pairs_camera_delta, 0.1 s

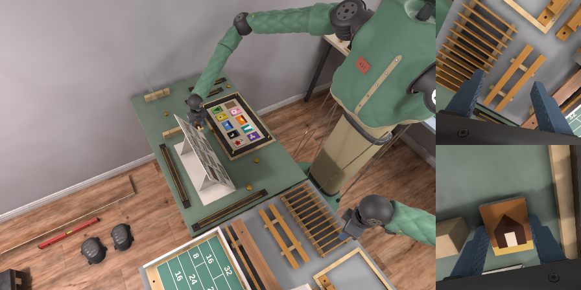R -125 -123 1588, 0 56 83, 91 -35 23, 49. L 462 306 923, 0 56 83, -65 63 -43, 58. Base. Camera 1267, 1 -56 -83

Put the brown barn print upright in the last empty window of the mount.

R: position x=+0 y=-5 z=-7 grip=-5 | L: position x=+0 y=+0 z=+0 | base forward=+0 left=+0 turn_left=+0.0
